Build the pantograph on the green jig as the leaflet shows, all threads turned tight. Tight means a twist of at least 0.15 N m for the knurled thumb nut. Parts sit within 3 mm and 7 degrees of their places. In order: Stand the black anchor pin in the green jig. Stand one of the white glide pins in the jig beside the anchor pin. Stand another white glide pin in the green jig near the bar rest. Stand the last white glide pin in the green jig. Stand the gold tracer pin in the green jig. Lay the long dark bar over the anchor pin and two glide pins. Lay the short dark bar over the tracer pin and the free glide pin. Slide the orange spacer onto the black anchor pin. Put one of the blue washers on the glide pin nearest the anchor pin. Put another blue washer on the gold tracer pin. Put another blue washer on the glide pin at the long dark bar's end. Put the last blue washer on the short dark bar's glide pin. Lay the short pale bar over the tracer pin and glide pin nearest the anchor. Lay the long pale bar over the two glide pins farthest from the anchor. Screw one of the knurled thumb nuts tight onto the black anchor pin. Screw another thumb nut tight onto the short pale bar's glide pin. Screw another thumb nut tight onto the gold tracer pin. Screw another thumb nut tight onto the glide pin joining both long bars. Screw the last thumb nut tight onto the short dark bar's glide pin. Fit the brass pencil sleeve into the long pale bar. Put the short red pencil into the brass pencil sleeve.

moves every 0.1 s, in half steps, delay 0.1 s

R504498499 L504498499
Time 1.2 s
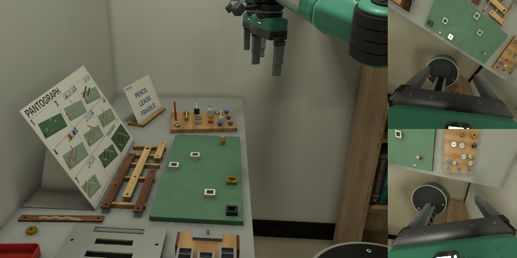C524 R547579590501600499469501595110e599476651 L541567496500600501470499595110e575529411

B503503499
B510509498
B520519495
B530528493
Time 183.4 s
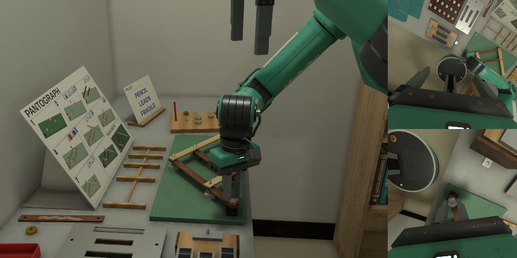C524 R520632447499600499407499464022e544602535 L520536415500600501477499597110e554519337

R504504499502598499500
R504504499500584500500
R504504499500548500500
hold
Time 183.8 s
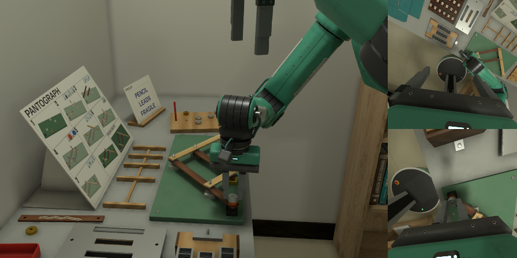C524 R520632447499600500402499518022e550607530 L520536415500600501477499597110e554519337

hold
R503502501500496500510
R503502501500468500508
R502500499499430498500
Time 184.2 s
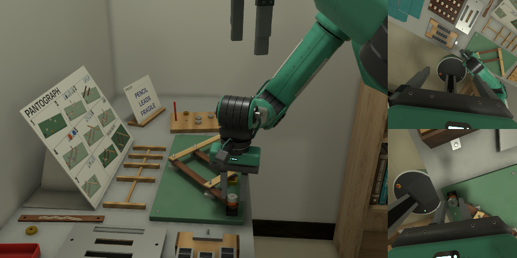C524 R520633447500600501401499512030e550607531 L520536415500600501477499597110e554519337

R500498500499408498500
R500498500500404500500
R502498499498404501500
R502498499499406498500
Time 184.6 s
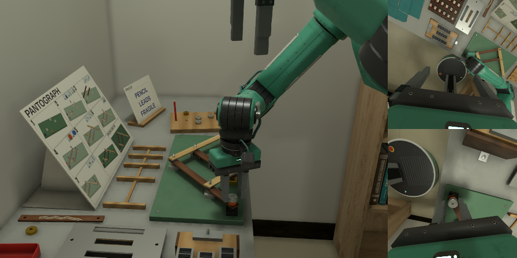C524 R520633447499600501411500454030e543601534 L520536415500600501477499597110e554519337

R503498501499404498500
R503498501499404498500
R503498501500406500500
R500498500500404500500
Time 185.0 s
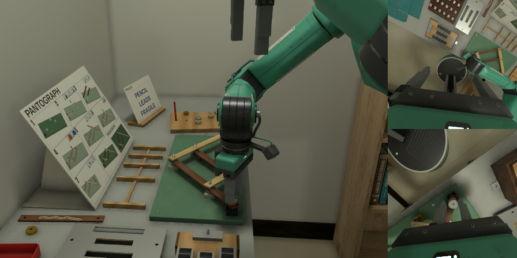C524 R520633447500600500461500408030e535593538 L520536415500600501477499597110e554519337

R500498500499404498500
R502498499499406498500
R503498501500406500500
R503496501500404500500
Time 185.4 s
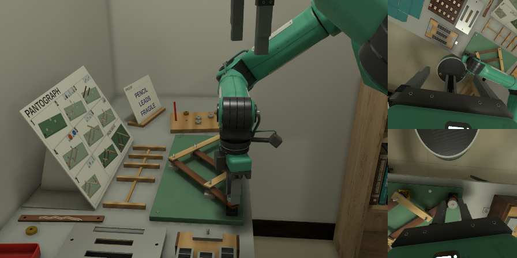C524 R520633447500600500529500404030e528585540 L520536415500600501477499597110e554519337

R502496499499404498500
R502498499499404498500
R500500500500406500500
R501498502498404501500
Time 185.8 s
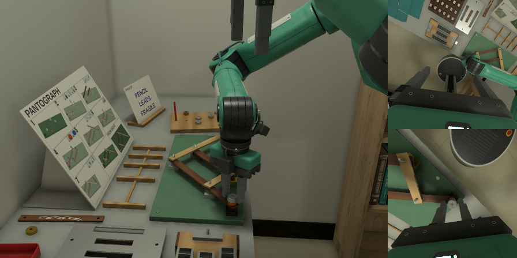C524 R521633447500600501584500445030e523578540 L520536415500600501477499597110e554519337

R500498500498404501500
R502498499500404500500
R502498499500404500500
R502498499499404498500
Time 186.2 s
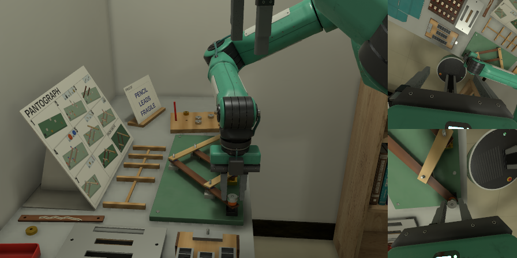C524 R520633447499600500599501512030e519571540 L520536415500600501477499597110e554519337

R503498501500404500500
R502498499500404500500
R502498499500406500500
R502498499500406500500
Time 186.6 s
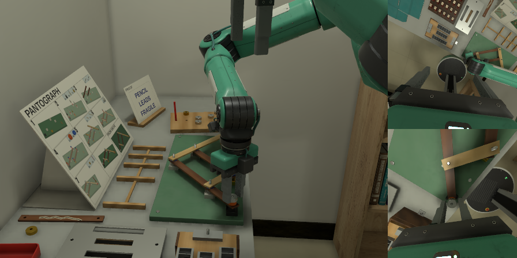C524 R520633447500600500569500573030e515564539 L520536415500600501477499597110e554519337

R503498501500404500500
R503498501500404500500
R502498499500410500500
R502496499500442500500
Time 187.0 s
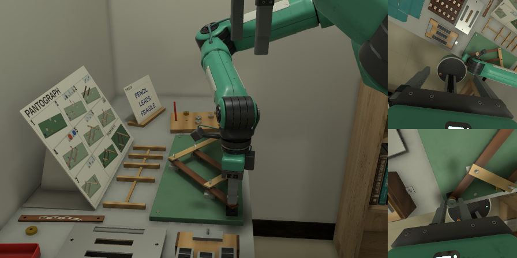C524 R521633447500600500507500600030e512558538 L520536415500600501477499597110e554519337

R503498501500478500500
hold
hold
R500498500500506500486
